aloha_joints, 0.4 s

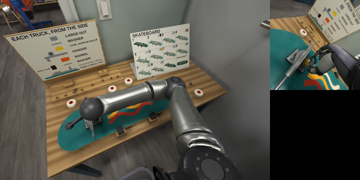R joints 75 31 97 123 -138 -93 88, 440 31 129, 0 4 -100, 100 1 0, 12, tips 14 22 91, 14 54 92, 5 38 53, -8 36 47. Torso joints 789. Base. Head -25 52. Camera 119 -33 635, 56 -26 -79, -42 -91 0
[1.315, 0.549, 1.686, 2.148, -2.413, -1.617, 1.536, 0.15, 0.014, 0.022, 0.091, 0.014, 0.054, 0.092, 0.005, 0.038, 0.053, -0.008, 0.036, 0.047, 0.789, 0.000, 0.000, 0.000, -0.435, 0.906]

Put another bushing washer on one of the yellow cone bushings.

[1.299, 0.560, 1.678, 2.153, -2.441, -1.587, 1.550, 0.00, 0.014, 0.027, 0.089, 0.016, 0.047, 0.089, 0.005, 0.038, 0.053, -0.008, 0.036, 0.047, 0.789, 0.000, 0.000, 0.000, -0.435, 0.906]
